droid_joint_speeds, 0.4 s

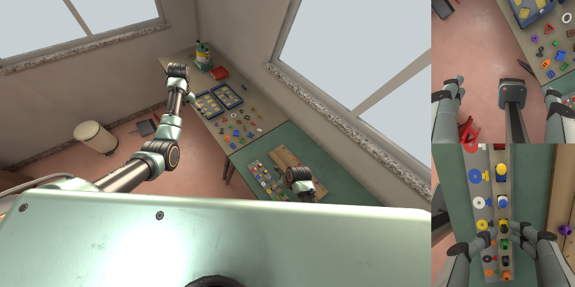R joints -22 17 105 13 -80 60, 298 -327 56, 3 -5 -100, 57 -82 6, 18, tips 0 -18 146, 12 17 147, -12 17 146. L joints 38 -9 70 -8 -108 93, 599 165 261, 0 0 -100, 0 -100 0, 126, tips 0 75 145, 12 -74 147, -12 -74 147. Torso joints 890. Base. Camera 118 2 853, 47 2 -88, 5 -100 0

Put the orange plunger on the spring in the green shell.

[0.31, 0.21, -0.21, 0.24, -0.09, -0.03, 0.86, 0.000, 0.000, 0.000, 0.000, 0.000, 0.000, 0.000, 0.000, 0.000, 0.01, 0.00, -0.01, 0.00, 0.01, 0.00, 0.00, 0.000, 0.000, 0.000, 0.000, 0.000, 0.000, 0.000, 0.000, 0.000, 0.000, 0.000, 0.000, 0.000]
